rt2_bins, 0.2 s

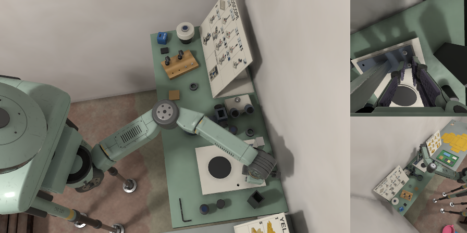R 820 146 49, -3 9 -100, 1 -100 -9, 16. Base. Camera 708 -187 1295, -18 39 -90, 97 21 -10

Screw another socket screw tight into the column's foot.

0 128 128 129 128 127 129 240 128 128 128
